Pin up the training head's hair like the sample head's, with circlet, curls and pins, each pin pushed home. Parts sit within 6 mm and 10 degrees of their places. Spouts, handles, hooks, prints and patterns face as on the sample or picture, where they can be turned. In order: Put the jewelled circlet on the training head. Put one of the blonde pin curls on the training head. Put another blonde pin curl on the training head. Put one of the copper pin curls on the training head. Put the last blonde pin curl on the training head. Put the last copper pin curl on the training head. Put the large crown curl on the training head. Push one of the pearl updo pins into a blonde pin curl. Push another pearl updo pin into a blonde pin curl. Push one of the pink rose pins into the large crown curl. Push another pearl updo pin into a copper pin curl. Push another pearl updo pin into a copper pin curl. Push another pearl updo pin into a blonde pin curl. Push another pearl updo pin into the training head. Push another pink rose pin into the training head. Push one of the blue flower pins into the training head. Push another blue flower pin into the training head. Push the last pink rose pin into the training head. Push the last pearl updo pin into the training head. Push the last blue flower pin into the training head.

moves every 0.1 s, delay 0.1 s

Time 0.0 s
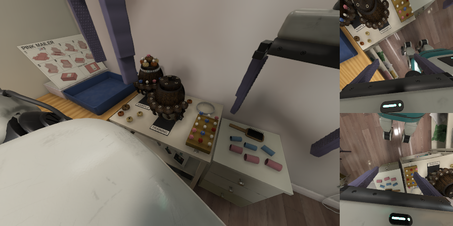C544 R550547286500600500432500573128e586492221 L471526310500600499568499427128e403484292 E546544

hold
E492500
E472500
E443501
E411501
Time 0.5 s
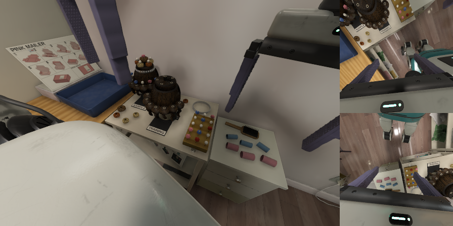C544 R546547289500600500427500568128e586492227 L466526308500600499573499432128e399484285 E542544

E383502
E362502
E350502
E348502
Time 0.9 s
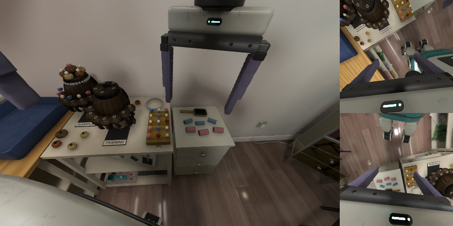C545 R510547305500600500403500523128e576492270 L432526281501600500597499477128e385484228 E512544

E355502
E372501
E397501
E429501
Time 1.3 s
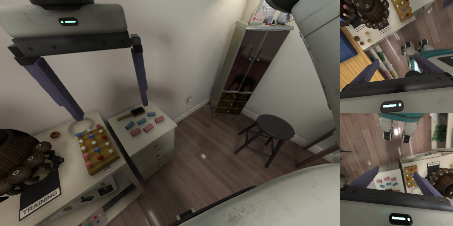C545 R465546297500600500407500462128e538491308 L415526232501600500593499538128e407484162 E477545

hold
hold
hold
hold
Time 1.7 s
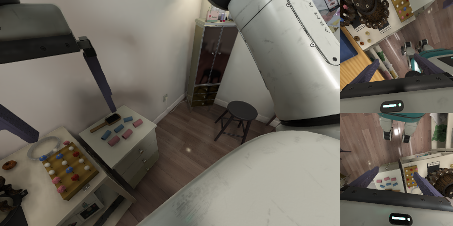C545 R453546290500600500416500446128e523491314 L416526217501600500584499554128e421484146 E466545

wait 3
R500499500 L500499500
R500493500e500493500 L500493500e500493500
R500484500e500484500 L500484500e500484500
R500478500e500479500 L500478500e500479500
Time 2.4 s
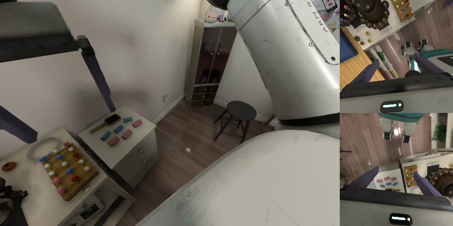C545 R453546290500600500416500445128e523492313 L416525216501600500584499554128e422484146 E466545

R500476500e500478499 L500476500e500478501
R500476500e500478499 L500476500e501478501
R500480500e500480500 L500480500e500480500
R500487500e500482502 L500487500e499482498
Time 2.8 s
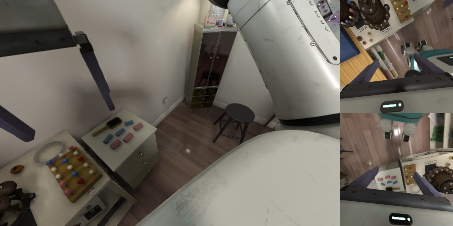C545 R453545290500600500416500446128e523492313 L416524216501600500584499554128e422484146 E466545

R500495500 L500495500
hold
hold
hold
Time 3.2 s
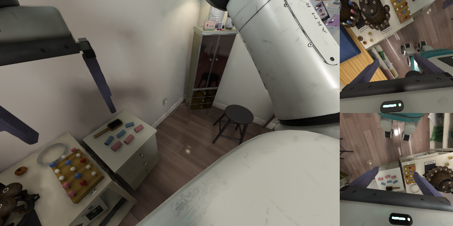C545 R453547290500600500416500446128e523491314 L416526216501600500584499554128e421484146 E466545

hold
hold
B500500503
B500500509
B500500516
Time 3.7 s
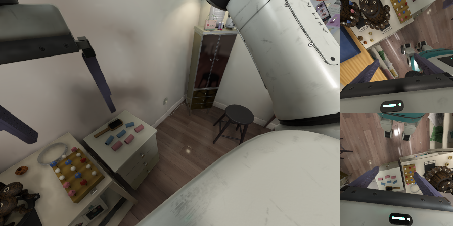C545 R453546290500600500416500445128e523491313 L416526216501600500584499554128e421483146 E466545

B500500521
B500500527
B500500532
R499500499 B500500538
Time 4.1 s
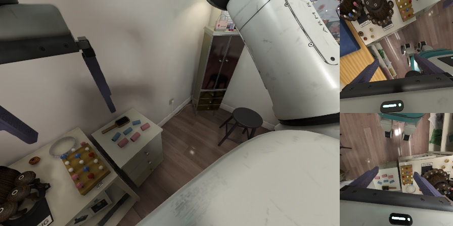C545 R453546290500600500416500445128e524491313 L416526216501600500584499554128e421483147 E466545

L500500499 B500500543
B500500548
B500500552
B500500557
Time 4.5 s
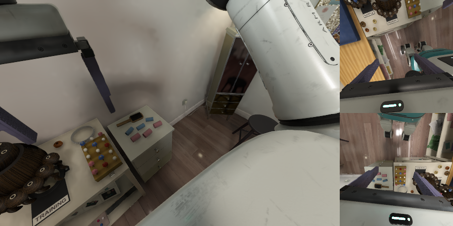C545 R452546289500600500416500445128e525491313 L416526216501600500584499554128e420484147 E466545

B500500561
B500500565
B500500569
B500500572
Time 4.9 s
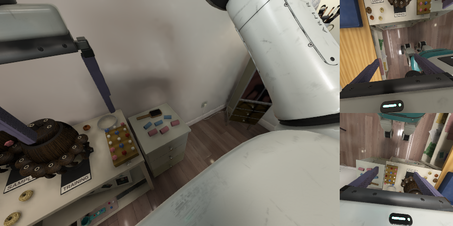C545 R452546289500600500416500445128e525491313 L416526216501600500584499554128e420484148 E466545

B500500575
B500500577
L500500499 B500500579
B500500580
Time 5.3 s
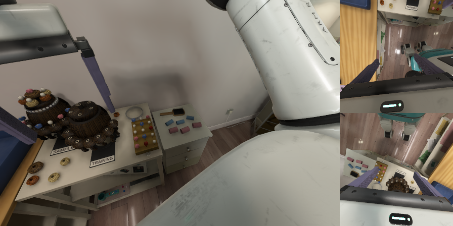C545 R452546289500600500416500445128e526491313 L416526216501600500584499554128e419484148 E466545

B500500582
B500500582
B500500583
B500500583
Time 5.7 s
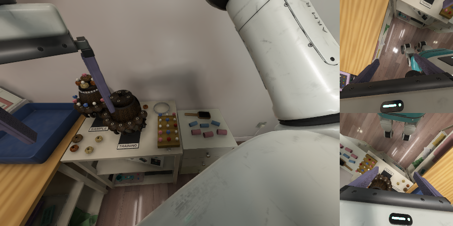C545 R452546290500600500416500445128e526491313 L416526216501600500584499554128e419484148 E466545

B500500582
B500500581
B500500579
B500500578
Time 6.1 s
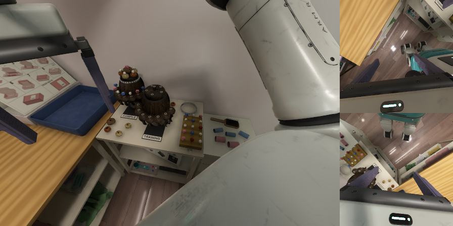C545 R452546289500600500416500445128e526491313 L416526216501600500584499554128e419484148 E466545

B500500576
B500500573
B500500570
B500500566
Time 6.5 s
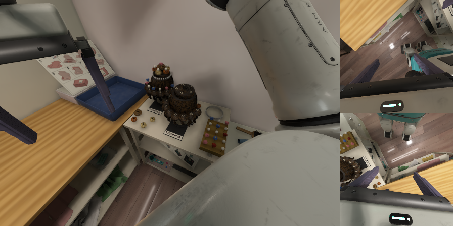C545 R452546290500600500416500445128e525491313 L416526216501600500584499554128e420484148 E466545

B500500563
B500500559
B500500555
L500500501 B500500550
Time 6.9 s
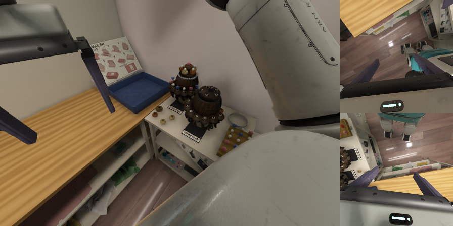C545 R452546290500600500416500445128e525491313 L416526216501600500584499554128e420484147 E466545

B500500545
B500500539
B500500534
B500500529
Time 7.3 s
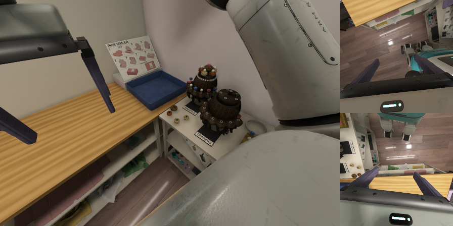C545 R452546289500600500416500445128e524491313 L416526216501600500584499554128e421484147 E466545

B500500524
B500500518
R501500501 L500500501 B500500511
B500500505
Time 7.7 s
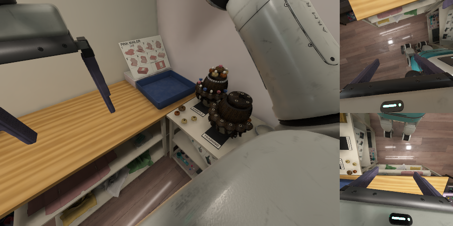C545 R452546290500600500416500445128e523491313 L416526216501600500584499554128e421484146 E466545

B502500498
B506500488
B512500477
B519499466
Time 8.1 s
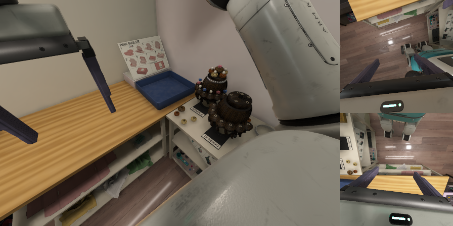C545 R453546290500600500416500445128e522491314 L416526216501600500584499554128e422484145 E466545

L500500502 B524499455
B529499446
R501500501 L500500501 B533498439
B536498433
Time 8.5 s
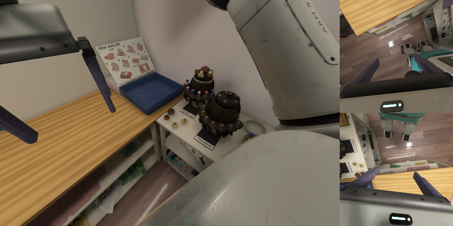C545 R453546290500600500416500446128e521491313 L416526217501600500584499554128e424483142 E466545

L500500502 B538498428
B539497425
B540497425
B540497426
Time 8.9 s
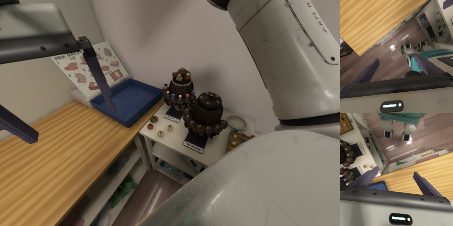C545 R453546290500600500416500445128e522491312 L416526217501600500584499554128e425483142 E466545

B538497428
B536497432
B533498438
B529499445
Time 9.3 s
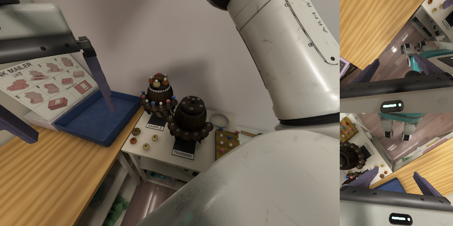C545 R453546290500600500416500445128e522491312 L416526217501600500584499554128e424483142 E466545

B524499454
B518499465
L501499498 B513500476
B507500487
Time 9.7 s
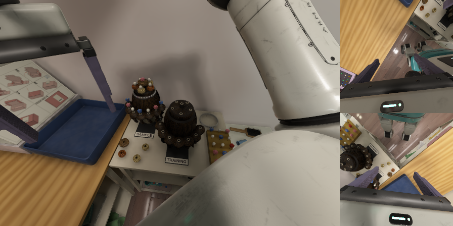C545 R453546290500600500416500445128e523491313 L416526217501600500584499554128e423483144 E466545

R499500498
hold
hold
hold
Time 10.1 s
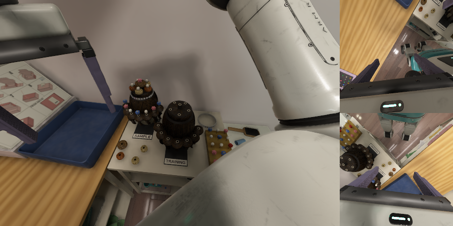C545 R453546290500600500416500445128e523491314 L416526216501600500584499554128e421483146 E466545

hold
R509505510500502500500
R518510520500505500500
R525514528500507500500
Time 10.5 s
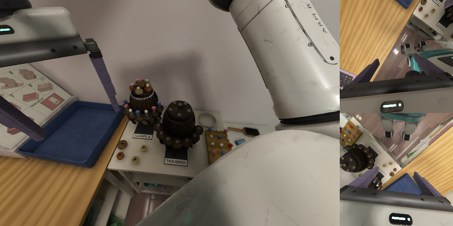C545 R456548293500600500415500448128e525492315 L416526217501600500584499554128e422483146 E466545

R529516533500508500500
R532517535500509500500e538509517
R533518536500511500500
R533518536501513499500
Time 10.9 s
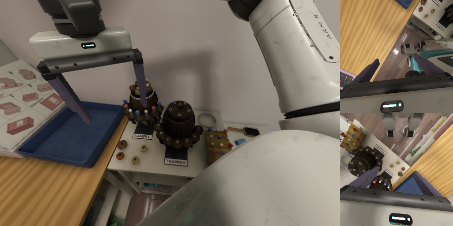C545 R469555307500600500409500459128e540496323 L416526216501600500584499554128e421483146 E466545

R532519536501513499500
R532518536501513500500
R533518536500514500500e536513505
R533519536500515500500e534512502
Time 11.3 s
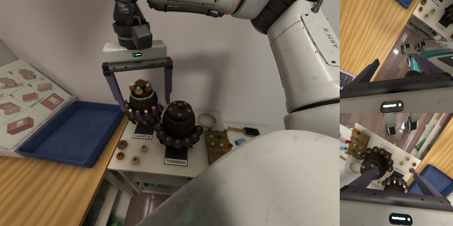C545 R484564323499600501402500479128e557503328 L416526216501600500584499554128e421483146 E466545

R532519536501515500500
R532519535501515500500
R533520535501515500500
R533521535501516500500
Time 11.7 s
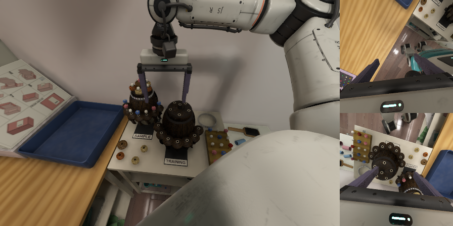C545 R499572339499600501400499503128e572510329 L416526216501600500584499554128e421483146 E466545

R532522534501516500500e525514496
R532523533501515500500e523513495
R533524532501514500500e523514494
R533527530500514500500
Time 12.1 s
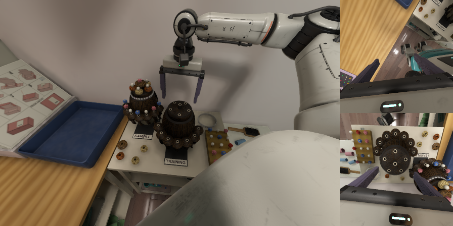C545 R514583354499600502404499526128e584517327 L416526216501600500584499554128e421483146 E466545

R533529528500514500500
R532531525500513501500
R533533522500513500500
R533535519500512500500
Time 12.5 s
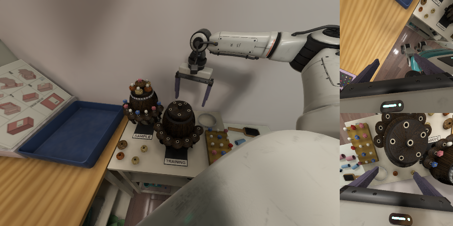C545 R529596365499600502411498546128e592524324 L416526216501600500584499554128e421483146 E466545

R532536517500511500500
R532537515500510500500
R532538514500509500500
R532539512500509500500e506507496
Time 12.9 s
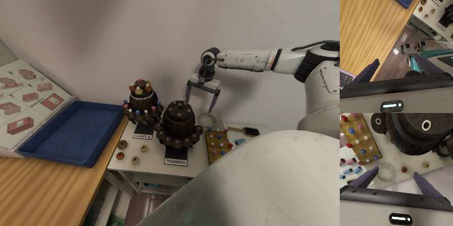C545 R543613372499600501420499560128e598531322 L416526216501600500584499554128e421483146 E466545

R532539511500508499500
R530539511500507499500
R530540510500506500500
R526537509500504500500
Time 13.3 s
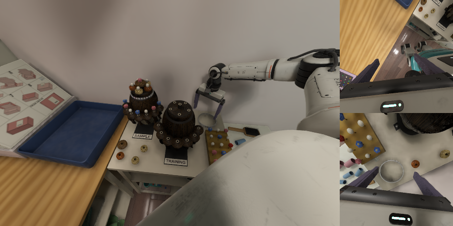C545 R558630377500600500428500569128e599534321 L416525216501600500584499554128e422483146 E466545

R520532507500503500500
R510523504500502500500
R503514501
R500506500
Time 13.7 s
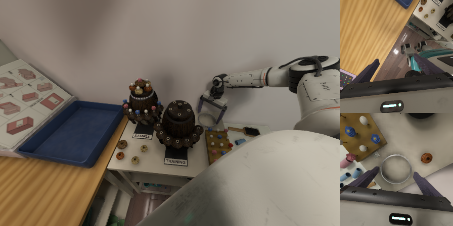C545 R565643379499600499431500572128e597539322 L416525216501600500584499554128e422483146 E466545

R500502500
hold
hold
R500505499
R501510499
